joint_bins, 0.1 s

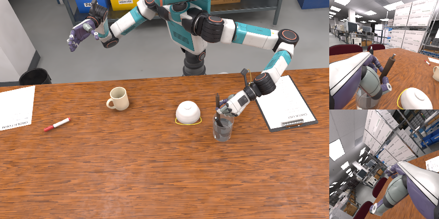R joints 60 31 -15 127 -140 67 -71, 583 -86 391, 41 91 -4, 91 -41 2, 93, tips 15 -10 122, 21 103 119, 4 105 123, -13 105 119, -28 101 98. L joints 118 134 -103 122 129 -41 -1, 347 449 154, 41 -67 -62, -91 -33 -24, 0, tips 18 -33 105, 18 -62 105, 7 -33 72, -8 -29 65, -18 -31 58. Torso joints 238. Camera 994 935 1165, -38 -50 -78, -71 69 -10

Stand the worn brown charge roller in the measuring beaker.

128 128 128 128 128 128 128 255 128 128 128 128 128 128 128 128 128 128 128 128 128 128 128 128 128 128 128 128 128 128 31 128 131 128 128 125 128 128 127 130 128 128 131 127 128 130 128
